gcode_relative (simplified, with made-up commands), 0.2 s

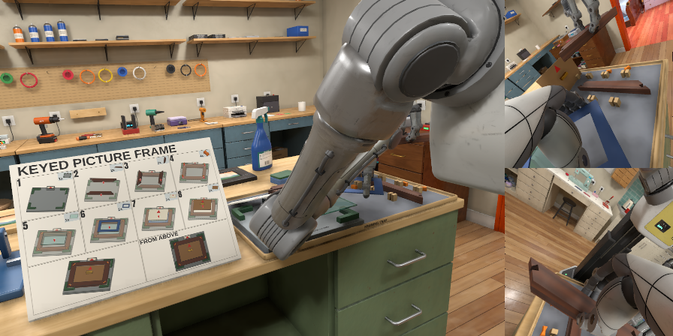R 532 -360 1045, 0 0 -100, -96 28 0, 24, tips 15 30 134, 26 70 135, 7 70 135, -11 46 60. L 473 -132 939, -4 -8 -100, -71 70 -2, 104, tips 8 19 128, 25 -120 130, 7 -117 133, -11 -120 127. Base. Camera -190 577 1266, 86 -44 -26, -47 -88 -7

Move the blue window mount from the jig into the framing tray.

T1 G91 G1 X-1.8 Y0.3 Z8.3 A-0.1 B0.0 C-7.5 S9.5
T2 G91 G1 X6.5 Y-17.6 Z1.7 A-0.3 B0.7 C7.6 S103.3
